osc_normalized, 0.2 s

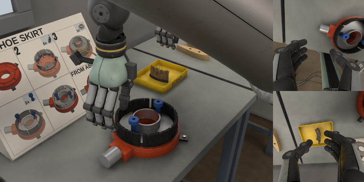R 493 -271 174, -1 0 -100, 20 98 0, 30, tips 0 -25 145, 23 23 147, 0 23 146, -23 23 147. L 430 200 191, 1 -1 -100, -1 -100 1, 59, tips 0 39 145, 23 -37 146, 0 -38 147, -23 -38 146. Base. Camera 121 671 593, 40 -75 -53, -88 -48 0

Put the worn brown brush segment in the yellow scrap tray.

done
